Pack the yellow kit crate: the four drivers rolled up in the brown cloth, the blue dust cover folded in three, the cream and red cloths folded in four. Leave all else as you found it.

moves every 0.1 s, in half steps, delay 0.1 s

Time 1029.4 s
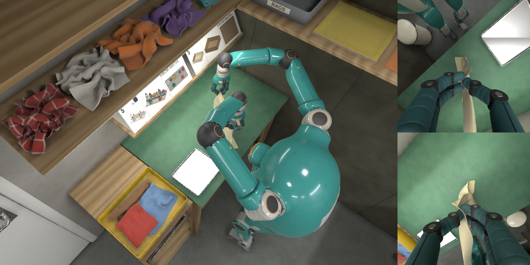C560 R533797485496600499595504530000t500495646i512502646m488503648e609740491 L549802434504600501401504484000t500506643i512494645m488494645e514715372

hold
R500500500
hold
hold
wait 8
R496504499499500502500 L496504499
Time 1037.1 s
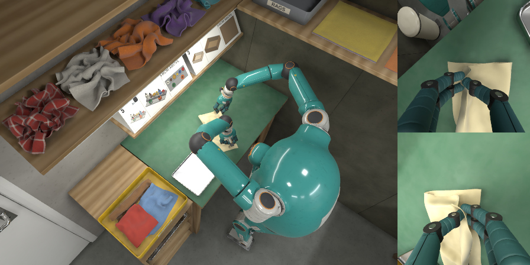C560 R537847490477597492593524529000t500496646i512503646m488503648e620764496 L549848437520598506405521476000t500506643i512494645m488495645e507748381

R500510500 L500510500502500497500
R498508499 L498510499502500497500
R497508500 L497508500
R497508500 L497508500
R497508500 L497508500499500502500
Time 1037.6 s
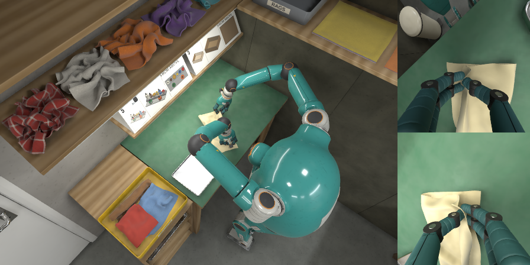C560 R536849490477597493593524529000t500496646i512503646m488503648e619766496 L549850437523597508406524476000t500506643i512494645m488495645e506750380

R497508500 L496508499498500503500
R496508499 L493506500497500508500
R496506499 L493506500499500509500
R497504500 L496504499498500506500
R497504500 L498504499499500504500
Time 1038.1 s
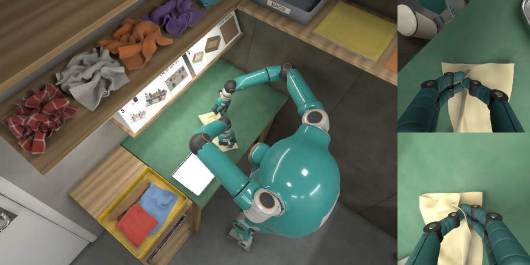C560 R535851490477597493593524529000t500496646i512503646m488503648e618767496 L547852437518598506405519476000t500506643i512494645m488495645e507750382

hold
L498502499499500502500
hold
hold
hold
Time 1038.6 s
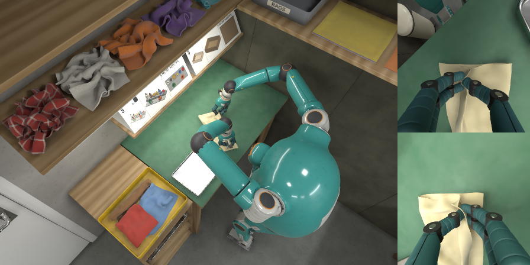C560 R535852490477597493593524529000t500496646i512503646m488503648e617767495 L547853437516599505404517476000t500506643i512494645m488495645e508749382

hold
L502500501
R500500500500500497500t500521488m500482491 L503502502499500504500t500486493
R502502501501500496500t500514492i500491495m500488494 L505502504498500506500t500491496i500507497m500507497
R502502501502500494500t500506496i500497498m500496497 L506504502497500508500t500501500i500499500m500498500
R503502500501500491500t500491499i500510500m500510499 L506504502497498508500t500509502i500493501m500492502
R503500500501500491500t500497499i500504500m500503499 L506504502497498510500
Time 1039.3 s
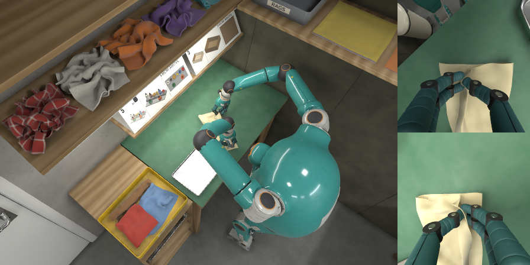C560 R536852490481598494594520529000t500495646i512503646m488504647e616767495 L548853437512599504404512476000t500506644i512492646m488493645e511748385

R503502502503500492500t500489499i500512500m500511499 L506502502497498510500t500512502i500491501m500490501
R503502502504500491500t500495500i500505500m500505500 L506502502496496509500t500506501i500495501m500495501
R506502502503500490500t500490500i500510500m500510500 L506502502497496508500t500506500i500494500m500494500
R504502501503500490500t500496500i500504500m500505500 L506502502497496508500i500496500
R504500501503500492500t500494500i500507500m500507500 L506500502498496506500t500503500i500496500m500496500
